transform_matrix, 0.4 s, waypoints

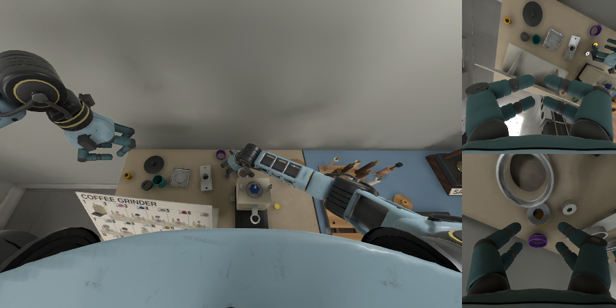R 460 -1 793, 31 30 -90, -69 72 0, 55, tips 19 -35 131, 19 36 131, -19 36 131, -19 -36 131. L 333 299 1126, 0 0 -100, 34 -94 0, 11, tips 19 14 109, 19 -13 109, -19 -13 109, -19 13 109. Base. Head 0 62. Camera 117 2 1523, 47 0 -88, 0 -100 0
right matrix: -0.651 -0.693 0.310 0.460 -0.627 0.721 0.296 -0.001 -0.428 -0.002 -0.904 0.793; gripper: 0.055; thumb: 0.019 -0.035 0.131; index: 0.019 0.036 0.131; middle: -0.019 0.036 0.131; ring: -0.019 -0.036 0.131
left matrix: 0.941 0.338 -0.001 0.333 0.338 -0.941 0.001 0.299 -0.001 -0.001 -1.000 1.126; gripper: 0.011; thumb: 0.019 0.014 0.109; index: 0.019 -0.013 0.109; middle: -0.019 -0.013 0.109; ring: -0.019 0.013 0.109
base: 0.000 0.000 0.000
head: -0.001 1.080

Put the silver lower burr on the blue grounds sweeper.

right matrix: -0.652 -0.690 0.314 0.460 -0.623 0.723 0.297 -0.001 -0.432 -0.002 -0.902 0.790; gripper: 0.047; thumb: 0.019 -0.033 0.132; index: 0.019 0.032 0.131; middle: -0.019 0.032 0.131; ring: -0.019 -0.032 0.131
left matrix: 0.941 0.338 -0.001 0.333 0.338 -0.941 0.001 0.300 0.000 -0.001 -1.000 1.126; index: 0.019 -0.014 0.109
head: -0.003 1.080
